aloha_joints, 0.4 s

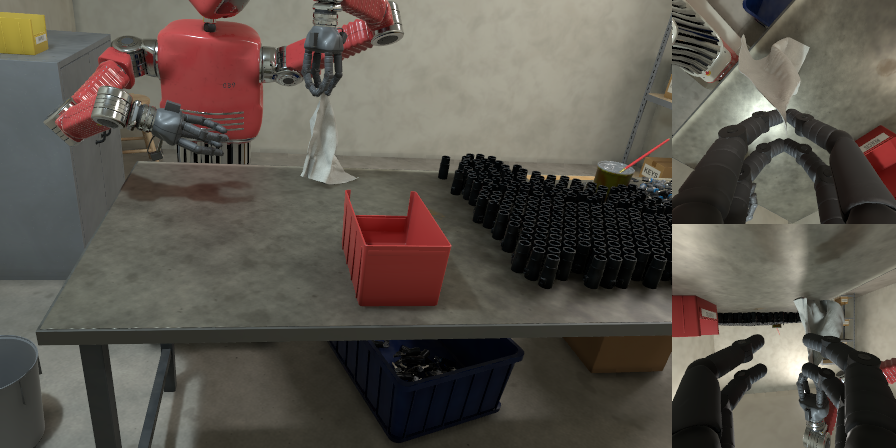R joints 81 19 -47 73 115 -70 -146, 634 61 903, -12 94 -31, -99 -12 1, 39, tips 18 -28 146, 18 28 146, -18 28 146, -18 -28 146. L joints -30 128 72 97 116 -102 -90, 522 302 1009, 7 0 -100, 69 72 5, 0, tips 19 7 148, 18 -6 148, -18 -4 147, -18 5 148. Torso joints 218. Camera 1848 148 1298, -88 15 -44, 13 99 8
[-0.530, 2.241, 1.252, 1.685, 2.033, -1.773, -1.570, 0.00, 0.019, 0.007, 0.148, 0.018, -0.006, 0.148, -0.018, -0.004, 0.147, -0.018, 0.005, 0.148, 1.411, 0.325, -0.827, 1.279, 2.008, -1.230, -2.544, 0.31, 0.018, -0.028, 0.146, 0.018, 0.028, 0.146, -0.018, 0.028, 0.146, -0.018, -0.028, 0.146, 0.218]

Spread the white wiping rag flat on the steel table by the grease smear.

[-0.542, 2.458, 1.323, 1.387, 2.033, -1.830, -1.791, 0.00, 0.018, -0.032, 0.119, 0.018, 0.045, 0.102, -0.018, 0.044, 0.103, -0.018, -0.044, 0.102, 1.408, 0.245, -0.866, 1.327, 1.963, -1.168, -2.489, 0.31, 0.018, -0.028, 0.147, 0.018, 0.028, 0.146, -0.018, 0.028, 0.146, -0.018, -0.028, 0.146, 0.218]
